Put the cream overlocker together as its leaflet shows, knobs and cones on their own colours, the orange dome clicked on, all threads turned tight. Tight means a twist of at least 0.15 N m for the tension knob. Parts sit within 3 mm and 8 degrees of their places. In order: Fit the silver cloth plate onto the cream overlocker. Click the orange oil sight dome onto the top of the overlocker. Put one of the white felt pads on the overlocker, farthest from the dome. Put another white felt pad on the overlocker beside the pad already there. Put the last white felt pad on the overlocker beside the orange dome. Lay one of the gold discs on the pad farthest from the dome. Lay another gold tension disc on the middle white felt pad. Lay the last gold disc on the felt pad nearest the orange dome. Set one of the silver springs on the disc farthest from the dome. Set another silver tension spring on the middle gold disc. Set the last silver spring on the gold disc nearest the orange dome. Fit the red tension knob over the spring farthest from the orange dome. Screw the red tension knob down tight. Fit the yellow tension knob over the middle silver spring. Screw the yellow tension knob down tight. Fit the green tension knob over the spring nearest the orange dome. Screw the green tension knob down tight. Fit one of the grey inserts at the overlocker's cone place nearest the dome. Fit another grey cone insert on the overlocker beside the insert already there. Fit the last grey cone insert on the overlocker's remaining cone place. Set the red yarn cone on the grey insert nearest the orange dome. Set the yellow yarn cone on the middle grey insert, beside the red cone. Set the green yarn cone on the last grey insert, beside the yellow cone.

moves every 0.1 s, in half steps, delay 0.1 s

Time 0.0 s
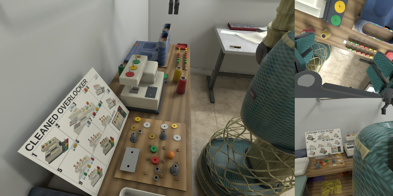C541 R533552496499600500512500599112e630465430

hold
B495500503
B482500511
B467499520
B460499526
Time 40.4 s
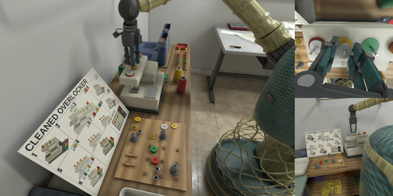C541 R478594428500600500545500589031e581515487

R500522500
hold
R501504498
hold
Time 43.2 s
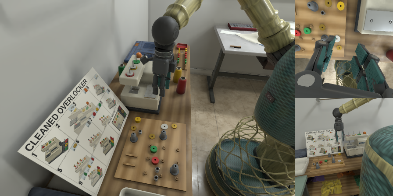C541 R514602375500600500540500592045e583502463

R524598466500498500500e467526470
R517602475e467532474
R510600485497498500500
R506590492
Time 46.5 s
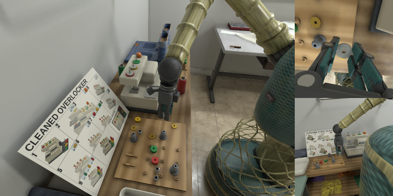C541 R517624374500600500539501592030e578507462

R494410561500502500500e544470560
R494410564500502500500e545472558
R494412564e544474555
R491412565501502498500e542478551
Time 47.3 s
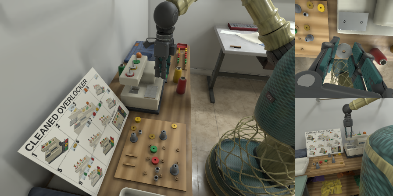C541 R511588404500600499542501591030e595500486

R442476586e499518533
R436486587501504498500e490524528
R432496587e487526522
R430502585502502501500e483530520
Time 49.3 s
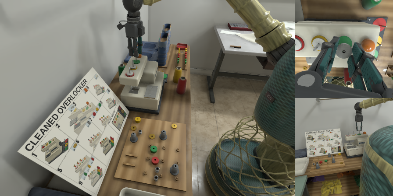C541 R481589444500600500545500589030e588513496

R503534500
R501534498e494512508
R500528500e494512508
R500522500e497508505
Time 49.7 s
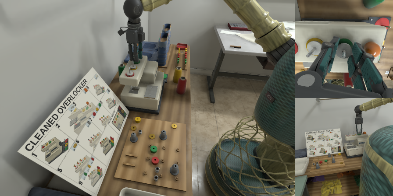C541 R481596444500600500545500589030e586515498

hold
hold
hold
R501500498500500500511
hold
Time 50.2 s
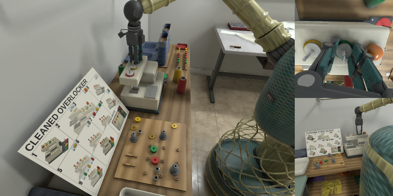C541 R482598444500600500545500589030e586516498

hold
hold
R500488500
R500470500
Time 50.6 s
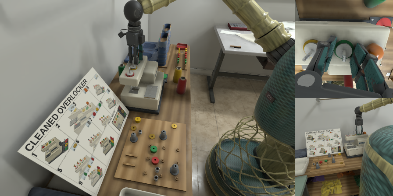C541 R482598444500600500545500589041e586516498

R501450498
R501436496e512482494
R509440484e513480492
R524460463e514478490
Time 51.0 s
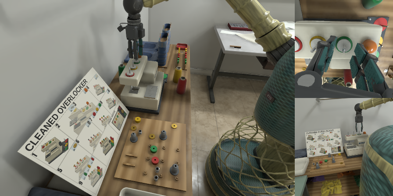C541 R482587443500600500545500589041e589512496

R538484439e513476485
R549508420e511476481
R558528411e506480477
R558540411e502484477
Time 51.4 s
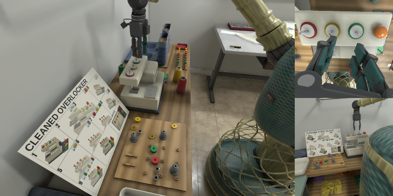C541 R491585429500600500545500589041e591507492

R556544413e498486474
R556548413e495488469
R555550414e492490465
R555550414e489492463
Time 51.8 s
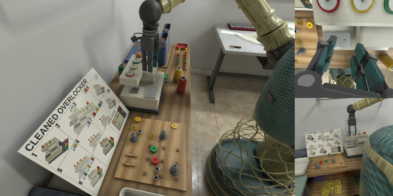C541 R503595411500600501545499589041e590504485

R555550414e487492459
R554552416e485494455
R553554417e484496450
R553558417e482498446
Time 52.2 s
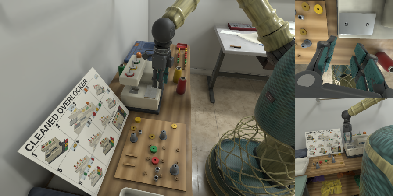C541 R515606393500600501545499589041e587502475

R552560419e479502443
R550562422e478504441
R545568432e475510441
R537574443e473516444
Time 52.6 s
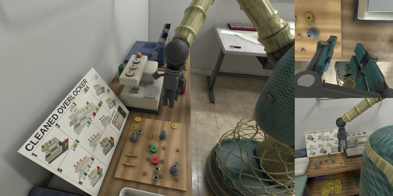C541 R526620376500600501545499589041e582503461

R524570463e475520458
R511554484e480518476
R504534498
hold
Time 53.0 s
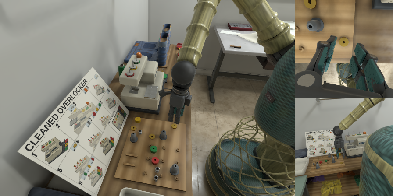C541 R530633369500600500545499589041e578507455

hold
R500498500
hold
R500510500
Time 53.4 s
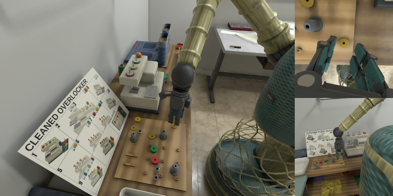C541 R530634370500600500545500589041e578507455

R500528500
R500544500
R500548500e482522487
R500542500e482520490
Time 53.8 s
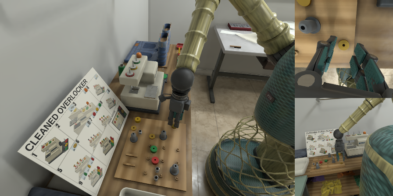C541 R530641370500600500545500589041e575510452

R500530500e489514492
R501516498
hold
R500500500
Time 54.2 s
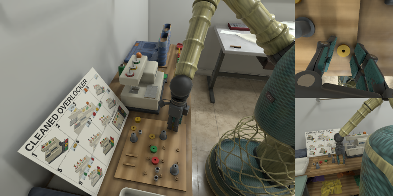C541 R530647369500600500545500589041e573512451

R500500500
hold
R500500500500500500481
hold
hold
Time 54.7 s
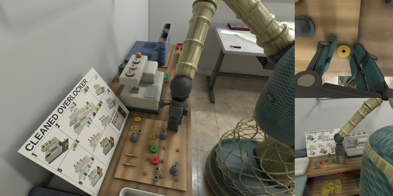C541 R530647370500600500545500589024e573512451

hold
R501490498
R501472498
R495450504
